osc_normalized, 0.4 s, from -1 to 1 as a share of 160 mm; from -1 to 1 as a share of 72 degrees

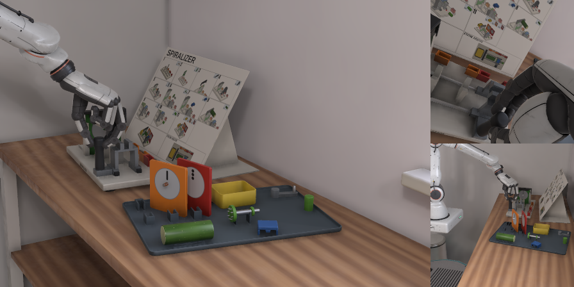R 553 188 937, 0 0 -100, 97 -23 0, 18, tips 21 47 175, 34 86 178, 8 85 177, -15 61 80, -31 59 72. Base. Camera 74 -1493 1450, 42 86 -29, 90 -43 2

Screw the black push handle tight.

[-0.002, 0.001, -0.001, 0.000, 0.004, -0.206, 0.96, 0.000, 0.000, 0.000, 0.000, 0.000, 0.000, 0.000, 0.000, 0.000, 0.000, 0.000, 0.000, 0.000, 0.000, 0.000, 0.000, 0.000, 0.000]
